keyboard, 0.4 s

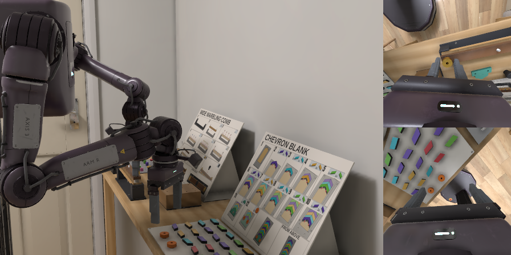R -68 419 1185, 0 100 0, -42 0 -91, 110. L -197 430 1633, 0 100 1, -1 -1 100, 33. Base. Camera 531, 0 17 99, 100 1 0

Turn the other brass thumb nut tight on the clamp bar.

L> q42 x33
